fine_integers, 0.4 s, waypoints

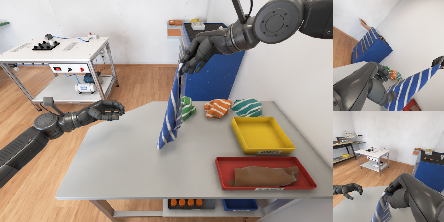R 494 -51 381, -3 59 -81, 98 17 8, 0, tips 14 42 124, 23 51 126, 4 48 125, -13 47 122, -28 49 109. L 497 179 198, -17 -98 -9, -98 17 0, 36, tips 15 -21 124, 21 -73 125, 4 -72 125, -13 -73 122, -27 -75 109. Base. Head 0 40. Camera 103 1 574, 73 0 -68, 0 -100 0
49381,-5141,38057,-16695,-20466,-6375,0,1436,4194,12417,2257,5134,12598,409,4781,12519,-1268,4732,12156,-2809,4902,10945,49737,17916,19847,11377,-13552,10410,3624,1510,-2132,12421,2076,-7269,12476,399,-7245,12494,-1253,-7326,12150,-2722,-7474,10941,0,0,0,9,6966

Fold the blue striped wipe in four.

49369,-5134,38055,-16686,-20447,-6389,0,1771,6391,11417,1968,3671,11971,425,4260,12223,-1267,4754,12155,-2795,4988,10942,49735,17925,19850,11378,-13552,10411,3672,1501,-2112,12434,2086,-7298,12534,420,-7287,12500,-1324,-7326,12155,-2717,-7493,10940,-5,0,0,9,6972
